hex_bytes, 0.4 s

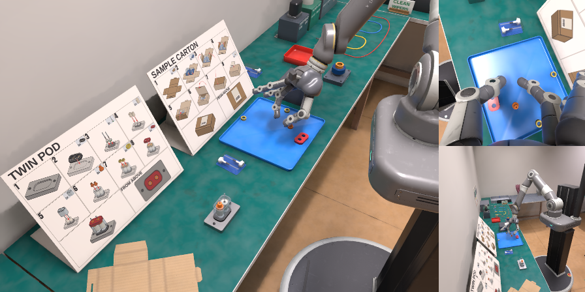R 198 780 973, -48 84 -26, -56 -7 82, 22, tips 0 -24 176, 30 125 157, 0 21 178, -30 122 159. Camera 880, -1 68 73, 100 1 0

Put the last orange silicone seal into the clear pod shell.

5038D877A7DB7E1847DB8800800800800800800800800800800800800
